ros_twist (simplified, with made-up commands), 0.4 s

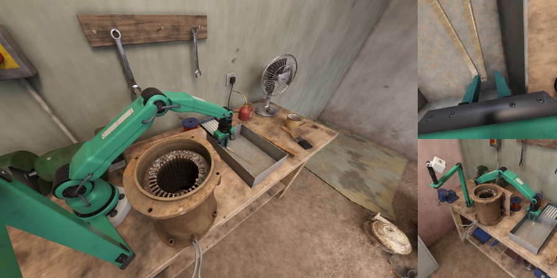R 569 -195 29, 0 0 -100, -94 34 0, 32. Camera 48 -471 594, 61 44 -66, 59 -81 0

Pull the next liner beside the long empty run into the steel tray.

twist: {linear: {x: 0.000, y: 0.000, z: 0.064}, angular: {x: 0.00, y: 0.00, z: 0.00}}
gripper: {position: 0.032}
